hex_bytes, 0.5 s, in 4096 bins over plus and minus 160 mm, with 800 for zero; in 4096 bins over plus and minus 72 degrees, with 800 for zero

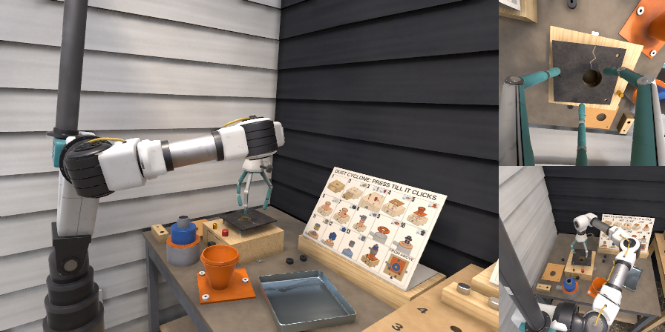R 20 412 1120, -3 100 -2, -97 -4 -24, 100, tips 0 -56 200, 48 28 199, -49 28 200. Base. Camera 579, 1 22 98, 100 -4 0

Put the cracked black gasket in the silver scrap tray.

6C679C90E8107F882F6D6800800800800800800800800800800800800
